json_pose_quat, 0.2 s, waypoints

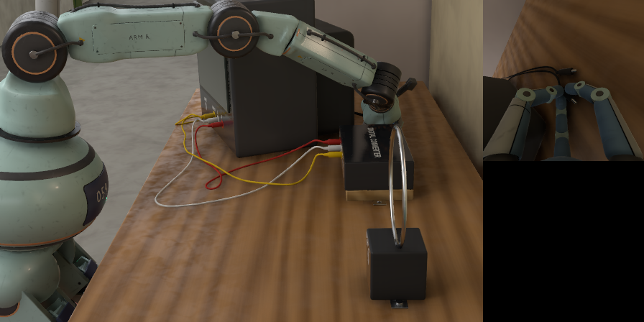R 659 371 15, 8 78 -62, 11 -62 -78, 5, tips 0 -8 143, 11 5 145, -11 1 145. Base. Camera 480 -1315 569, -9 93 -35, 100 8 -6
{"arm": {"position": [0.659, 0.371, 0.015], "rotation": [0.434, -0.898, -0.033, -0.062], "gripper": 0.005, "thumb": [0.000, -0.008, 0.143], "index": [0.011, 0.005, 0.145], "middle": [-0.011, 0.001, 0.145]}, "base": [0.000, 0.000, 0.000]}

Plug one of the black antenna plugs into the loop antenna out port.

{"arm": {"position": [0.659, 0.370, 0.018], "gripper": 0.000, "index": [0.003, 0.002, 0.141], "middle": [-0.003, 0.001, 0.141]}}
